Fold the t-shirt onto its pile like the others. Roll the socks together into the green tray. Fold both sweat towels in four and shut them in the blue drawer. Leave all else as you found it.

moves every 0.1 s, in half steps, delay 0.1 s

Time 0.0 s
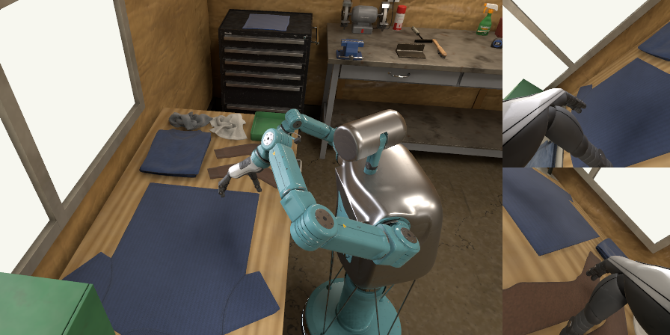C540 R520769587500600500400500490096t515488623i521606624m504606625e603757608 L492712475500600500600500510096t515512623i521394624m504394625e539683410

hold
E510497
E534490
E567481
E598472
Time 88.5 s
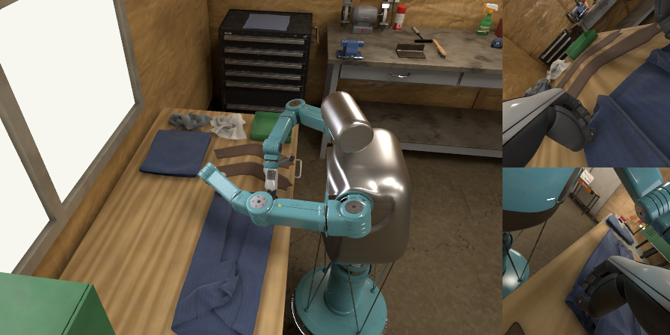C540 R523787541500600499486499401010t516538621i521561624m504564623e553734631 L468787550500600500486500401010t516463622i521440623m504437623e509734475

Rt499495502 Lt500504501i500497501
Rt499493502i500505501m500502501 L500510498t500506502i500495502m500498502
Rt499491502i500507501m500504501 Lt499508502i500493502m500496502
R500508502t500490502i500507502 Lt499508502m500495502
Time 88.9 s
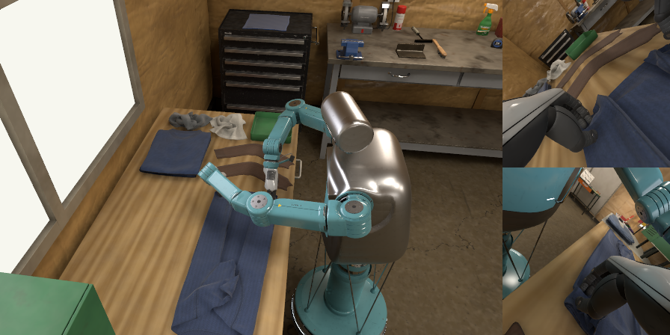C540 R523787541500600500486500401014t515534623i521562624m504564624e552734631 L468787550499600500486500401015t516467623i521438624m504437624e509734475

Rt500490502i501506502m500504502 Lt500508501i500493501m500495501
R500508502t500491502i501506502m500504502 L500510500t500508501i500493501m500495501
R500508502t500492501i501506501 Lt500507501i501493501m500495501
R500508502t500493501i500506501m500504501 Lt500506501
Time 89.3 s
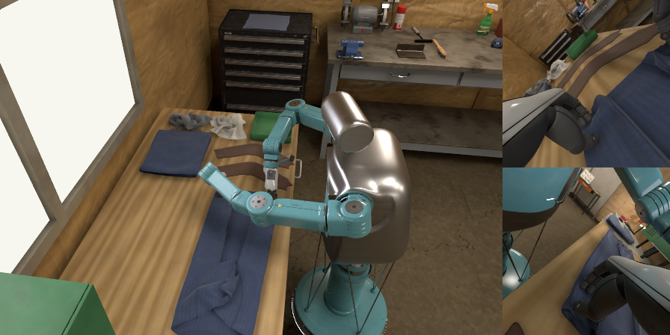C540 R522786541500600500486500401024t515527624i521566625m504567625e552734631 L468786550500600500486500401025t515473624i521433625m504433625e509734475

Rt500496501i500504501m500501501 L498510498t500498500i500499500m500499500
R500508502t500499500i500501500 Lt501489498i500505499m500503499
Rt500508499i500495499m500498500 L500508498t502481495i499511497m500506498
Rt501515496i500491497m500495498 Lt502475492i499515496m500509498
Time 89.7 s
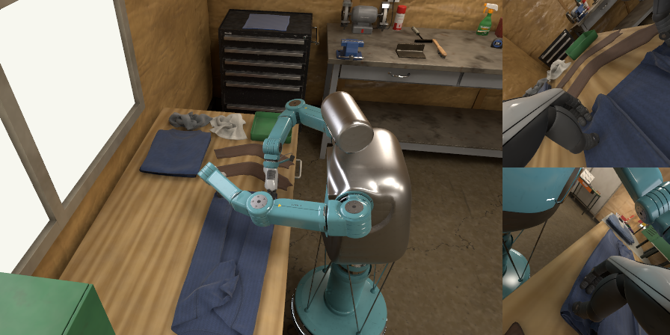C540 R522786541500600500486500401026t515526624i521567625m504567625e552734631 L468786550500600500486500401021t515469623i521434624m504433624e509733475

R500506502t502524492i499485495m500492497 L500508500t503475489i499516494m500509497
Rt503527489i499483494m500491497 L498508500t502482492i500512496m500507498
R500506502t502517494i499489497 Lt501488495i500510497m500505499
Rt501511497i500491498m500497500 L500508498t501492497i500507498m500503500
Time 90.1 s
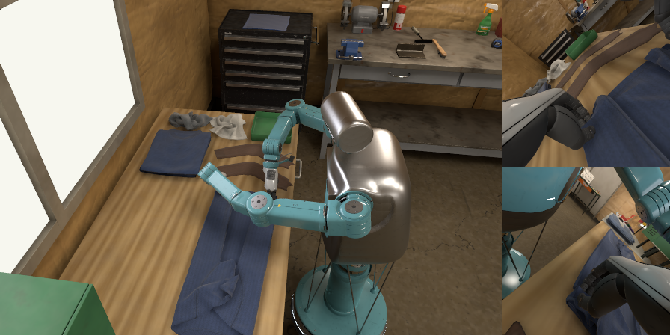C540 R523787541500600500486500401003t516541620i520558623m504560623e552734631 L468787550500600500486500401004t516458621i521440623m504439623e509734475

R500506502t501506498i500494498 L500510498t500496499i500505499m500502500
R500508500t501503499i500495499m500498500 Lt500499500i500503500m500501501
Rt500502499i500496499m500498500 Lt500500501
R500508502t500497501i500500501m500500501 Lt500503501i500500501m500500501
Rt499494503i500504502m500503502 Lt499504502i500497501m500498501
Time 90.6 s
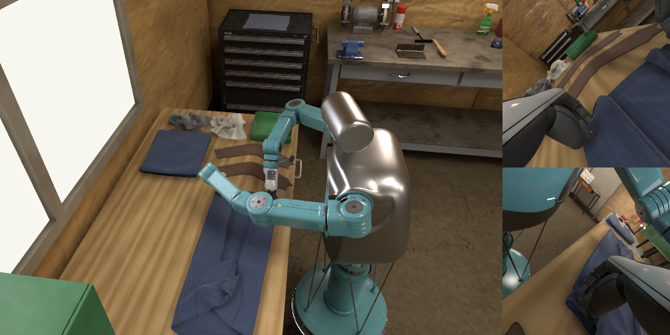C540 R523787541500600500486500401003t516540621i521557624m504560623e552734631 L468787550500600500486500401006t516461622i521441624m504440624e509734474

Rt500500501i500501500m500502501 Lt500498500i500501500m500500501
Rt501506499i500498499m500499500 Lt501492498i500504499m500502500
R500508502
Rt501510497i500494499m500497500 L498510498t501486495i500508497m500504499
Rt502515494i500491497m500496499 Lt501485494i500509497m500505498
Rt503524489i499484494m500492497 Lt503476489i499516494m500508497
Rt503527487i499483492m500491496 Lt504472486i499519492m500510496
Rt504530484i499480491m501490496 L500510498t504470484i499521491m501511496
